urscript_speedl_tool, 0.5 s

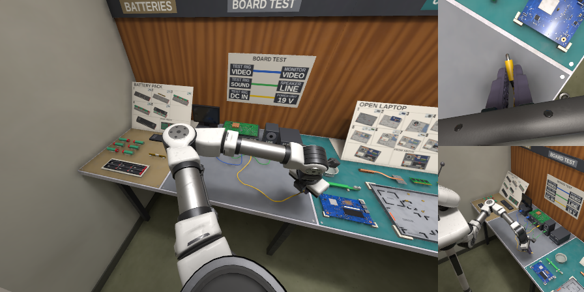R 330 489 322, 35 92 20, 49 0 -87, 9. Base. Camera 558, 0 65 76, 100 0 0

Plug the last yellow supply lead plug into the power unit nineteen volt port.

speedl(in_tool([0.124, -0.114, 0.047, 0.44, -0.01, -0.99]), a=5)
rq_move(255)
set_base([0.000, 0.000, 0.000])
